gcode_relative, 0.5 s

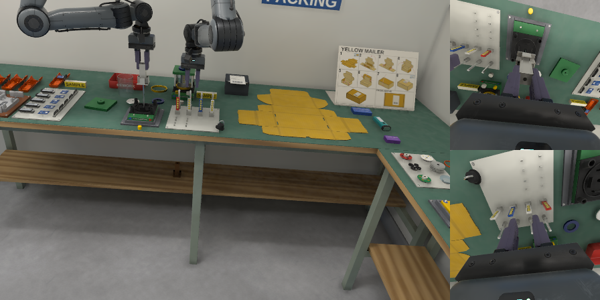R 201 -193 952, 0 0 -100, 0 100 0, 30. L 170 6 1023, 0 0 -100, 0 100 0, 23. Base. Camera -1240 -282 1501, 86 -5 -51, 0 -100 9

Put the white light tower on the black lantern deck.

T2 G91 G1 X-0.1 Y0.2 Z-8.9 A0.0 B0.0 C0.0 S0.0
